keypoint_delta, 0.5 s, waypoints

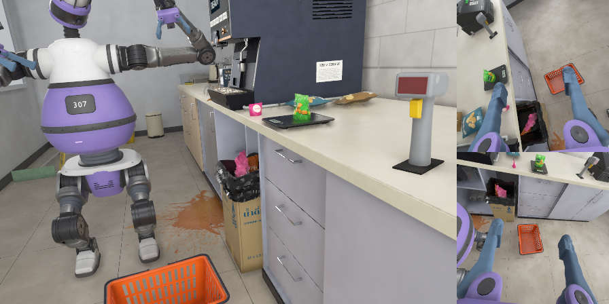R -670 -35 1024, 84 53 6, 6 2 -100, 100. L -203 -123 1243, 23 65 -73, -97 12 -20, 100. Camera 1034, -2 29 96, 100 7 0

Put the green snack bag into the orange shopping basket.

R500581500 L500582500
